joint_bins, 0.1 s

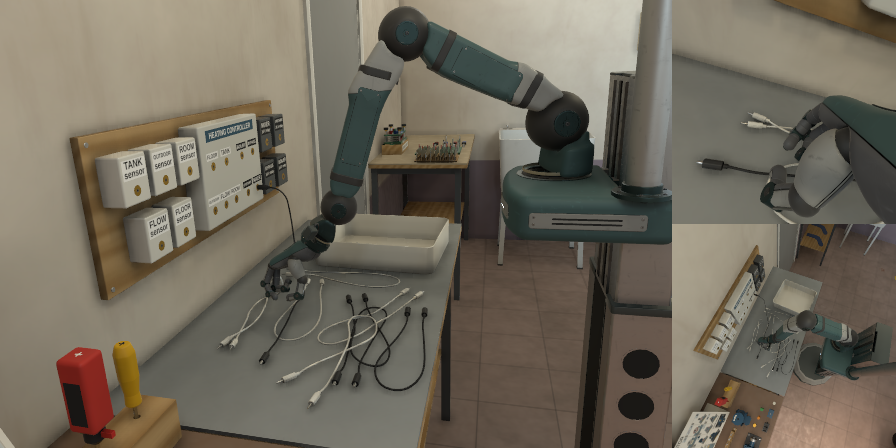R joints -15 53 110 -21 38, 595 177 92, 2 39 -92, 96 -26 -9, 12, tips 17 28 106, 17 66 108, 7 44 74. Torso joints 757. Base. Camera 173 1135 566, 28 -92 -28, -96 -28 -5

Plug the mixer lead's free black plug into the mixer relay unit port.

125 132 127 122 124 34 128 128 128 128 128 128 128 128 128 128 128 128 128
